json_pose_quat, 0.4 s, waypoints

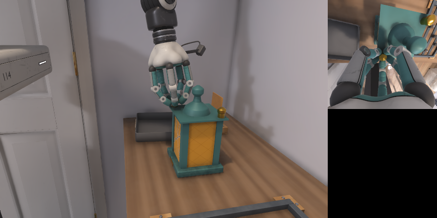R 503 61 175, 15 -15 -98, -72 -69 0, 18, tips 0 -17 147, 18 -6 147, 10 14 147, -10 14 147, -15 -5 147. Base. Camera 369 -463 342, 19 92 -34, 98 -19 1
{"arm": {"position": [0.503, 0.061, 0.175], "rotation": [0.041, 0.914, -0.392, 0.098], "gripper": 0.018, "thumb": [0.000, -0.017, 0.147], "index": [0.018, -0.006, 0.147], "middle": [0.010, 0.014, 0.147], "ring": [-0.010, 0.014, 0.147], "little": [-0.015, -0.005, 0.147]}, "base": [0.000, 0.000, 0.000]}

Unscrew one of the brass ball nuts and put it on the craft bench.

{"arm": {"position": [0.502, 0.061, 0.174], "rotation": [0.057, 0.966, -0.237, 0.089], "gripper": 0.001, "thumb": [0.000, -0.007, 0.142], "index": [0.005, -0.001, 0.140], "middle": [0.003, 0.004, 0.140], "ring": [-0.002, 0.004, 0.140], "little": [-0.003, 0.000, 0.140]}}
